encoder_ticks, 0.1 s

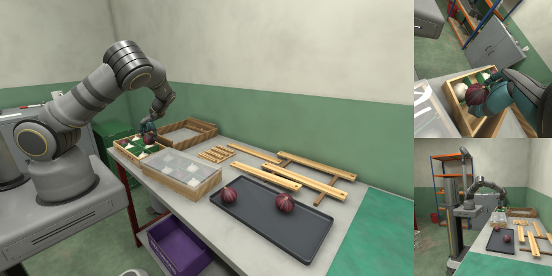R joints 43 53 71 108 -15 54 -85, 391 172 886, 0 0 -100, -40 92 0, 32, tips 13 10 104, 13 71 106, 5 38 53. Torso joints 522. Base. Camera 43 -596 1204, 62 69 -38, 73 -68 -4
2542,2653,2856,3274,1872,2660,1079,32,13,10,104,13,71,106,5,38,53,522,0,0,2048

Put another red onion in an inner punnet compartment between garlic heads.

2425,2682,2848,3228,1851,2697,1064,17,14,24,103,14,57,105,5,37,54,522,0,0,2048
